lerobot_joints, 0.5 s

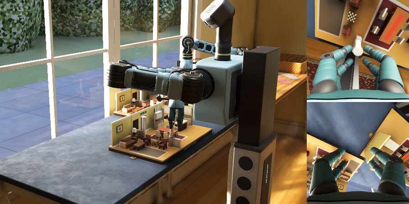R joints 86 81 -70 115 -84 104 94, 401 -361 200, 0 0 -100, -50 86 0, 57, tips 19 -36 131, 19 37 131, -19 36 131, -19 -36 131. L joints 96 20 -96 135 -89 84 45, 244 18 108, 1 1 -100, 35 -94 -1, 24, tips 18 20 131, 19 -20 131, -19 -20 131, -19 20 131. Torso joints 644. Base. Camera -562 1486 671, 51 -82 -27, -84 -54 1
{"right_j1.pos": 85.8, "right_j2.pos": 81.1, "right_j3.pos": -70.2, "right_j4.pos": 114.7, "right_j5.pos": -84.0, "right_j6.pos": 104.1, "right_j7.pos": 94.1, "right_grip.pos": 51, "right_thumb_x.pos": 18.6, "right_thumb_y.pos": -36.3, "right_thumb_z.pos": 131.2, "right_index_x.pos": 18.6, "right_index_y.pos": 36.5, "right_index_z.pos": 131.0, "right_middle_x.pos": -18.6, "right_middle_y.pos": 36.3, "right_middle_z.pos": 130.8, "right_ring_x.pos": -18.6, "right_ring_y.pos": -36.1, "right_ring_z.pos": 130.9, "left_j1.pos": 96.4, "left_j2.pos": 20.3, "left_j3.pos": -96.1, "left_j4.pos": 134.7, "left_j5.pos": -89.0, "left_j6.pos": 84.0, "left_j7.pos": 44.5, "left_grip.pos": 21, "left_thumb_x.pos": 18.4, "left_thumb_y.pos": 20.1, "left_thumb_z.pos": 131.0, "left_index_x.pos": 18.6, "left_index_y.pos": -20.0, "left_index_z.pos": 131.0, "left_middle_x.pos": -18.6, "left_middle_y.pos": -19.8, "left_middle_z.pos": 131.0, "left_ring_x.pos": -18.6, "left_ring_y.pos": 19.6, "left_ring_z.pos": 131.2, "t1.pos": 644.0, "forward.pos": 0.0, "left.pos": 0.0, "turn_left.pos": 0.0}

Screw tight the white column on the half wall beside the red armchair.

{"right_j1.pos": 85.8, "right_j2.pos": 81.1, "right_j3.pos": -70.2, "right_j4.pos": 114.7, "right_j5.pos": -84.0, "right_j6.pos": 104.1, "right_j7.pos": 94.1, "right_grip.pos": 51, "right_thumb_x.pos": 18.6, "right_thumb_y.pos": -36.2, "right_thumb_z.pos": 131.1, "right_index_x.pos": 18.6, "right_index_y.pos": 36.2, "right_index_z.pos": 131.4, "right_middle_x.pos": -18.6, "right_middle_y.pos": 36.7, "right_middle_z.pos": 130.9, "right_ring_x.pos": -18.6, "right_ring_y.pos": -36.4, "right_ring_z.pos": 131.0, "left_j1.pos": 97.3, "left_j2.pos": 18.5, "left_j3.pos": -97.0, "left_j4.pos": 128.6, "left_j5.pos": -86.8, "left_j6.pos": 83.0, "left_j7.pos": 114.9, "left_grip.pos": 21, "left_thumb_x.pos": 18.4, "left_thumb_y.pos": 19.9, "left_thumb_z.pos": 131.0, "left_index_x.pos": 18.6, "left_index_y.pos": -20.7, "left_index_z.pos": 131.0, "left_middle_x.pos": -18.6, "left_middle_y.pos": -19.6, "left_middle_z.pos": 131.0, "left_ring_x.pos": -18.6, "left_ring_y.pos": 19.9, "left_ring_z.pos": 131.3, "t1.pos": 644.4, "forward.pos": 0.0, "left.pos": 0.0, "turn_left.pos": 0.0}
